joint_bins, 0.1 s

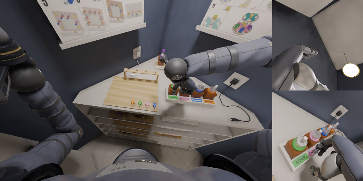R joints 117 42 -120 129 -97 103 -26, 420 -244 997, 1 -1 -100, 30 -95 1, 33, tips 15 23 124, 24 71 125, 6 71 125, -10 40 66, -21 39 59. L joints 30 12 8 141 -30 1 112, 344 218 1435, 32 -63 70, 21 -68 -71, 96, tips 15 12 123, 21 -106 124, 4 -106 125, -13 -107 122, -28 -104 102. Torso joints 689. Camera 126 -4 1394, 62 -3 -78, -4 -100 0

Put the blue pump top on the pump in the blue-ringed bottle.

120 114 131 124 130 127 140 89 128 128 128 128 128 128 128 128 128 128 128 128 128 128 128 128 128 128 128 128 128 128 255 128 128 128 128 128 128 128 128 128 128 128 128 128 128 128 128
